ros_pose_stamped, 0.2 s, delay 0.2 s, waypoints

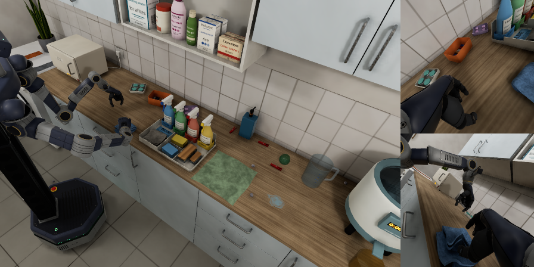R 531 -32 61, 10 60 -79, 13 78 61, 27, tips 15 18 125, 15 76 125, 7 44 74, -10 40 66, -21 39 59. L 539 184 75, -8 -23 -97, -98 -18 13, 28, tips 15 -17 124, 15 -76 125, 7 -43 74, -10 -40 66, -21 -39 60. Base. Camera 422 -1304 1197, 34 63 -70, 91 -41 7
right_pose: {position: {x: 0.5308, y: -0.0319, z: 0.0605}, orientation: {x: 0.075, y: 0.944, z: 0.321, w: 0.025}}
right_gripper: {position: 0.0266}
right_thumb: {thumb_x: 0.0149, thumb_y: 0.0182, thumb_z: 0.1246}
right_index: {index_x: 0.0154, index_y: 0.0759, index_z: 0.1255}
right_middle: {middle_x: 0.0065, middle_y: 0.0436, middle_z: 0.0739}
right_ring: {ring_x: -0.0097, ring_y: 0.0404, ring_z: 0.0660}
right_little: {little_x: -0.0214, little_y: 0.0390, little_z: 0.0594}
left_pose: {position: {x: 0.5389, y: 0.1838, z: 0.0751}, orientation: {x: 0.767, y: -0.630, z: 0.040, w: 0.115}}
left_gripper: {position: 0.0276}
left_thumb: {thumb_x: 0.0149, thumb_y: -0.0170, thumb_z: 0.1243}
left_index: {index_x: 0.0151, index_y: -0.0762, index_z: 0.1252}
left_middle: {middle_x: 0.0066, middle_y: -0.0431, middle_z: 0.0743}
left_ring: {ring_x: -0.0098, ring_y: -0.0404, ring_z: 0.0658}
left_little: {little_x: -0.0215, little_y: -0.0393, little_z: 0.0599}
base: {forward: 0.0000, left: 0.0000, turn_left: 0.000}

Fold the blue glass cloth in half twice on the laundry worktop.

right_pose: {position: {x: 0.5249, y: -0.0227, z: 0.0595}, orientation: {x: -0.016, y: 0.965, z: 0.262, w: -0.005}}
right_gripper: {position: 0.0264}
right_thumb: {thumb_x: 0.0150, thumb_y: 0.0180, thumb_z: 0.1240}
right_index: {index_x: 0.0155, index_y: 0.0759, index_z: 0.1255}
right_middle: {middle_x: 0.0065, middle_y: 0.0437, middle_z: 0.0738}
right_ring: {ring_x: -0.0098, ring_y: 0.0405, ring_z: 0.0657}
right_little: {little_x: -0.0211, little_y: 0.0390, little_z: 0.0594}
left_pose: {position: {x: 0.5384, y: 0.1840, z: 0.0747}, orientation: {x: 0.767, y: -0.630, z: 0.040, w: 0.116}}
left_gripper: {position: 0.0280}
left_thumb: {thumb_x: 0.0148, thumb_y: -0.0171, thumb_z: 0.1243}
left_index: {index_x: 0.0152, index_y: -0.0766, index_z: 0.1255}
left_middle: {middle_x: 0.0066, middle_y: -0.0432, middle_z: 0.0744}
left_ring: {ring_x: -0.0098, ring_y: -0.0405, ring_z: 0.0646}
left_little: {little_x: -0.0207, little_y: -0.0397, little_z: 0.0593}
base: {forward: -0.0005, left: 0.0005, turn_left: 0.000}
